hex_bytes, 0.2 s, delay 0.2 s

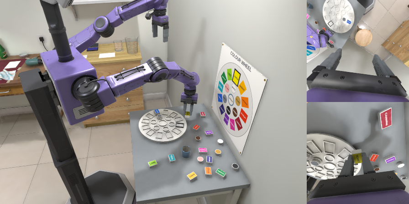R 188 791 974, -5 98 -21, 97 0 -24, 27. L 29 397 1187, 0 100 0, -55 0 84, 94. Base. Camera 864, -2 59 81, 100 3 0

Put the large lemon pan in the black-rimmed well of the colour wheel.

7A07E381487D7FA9BDBE3800800800800800800000800800800
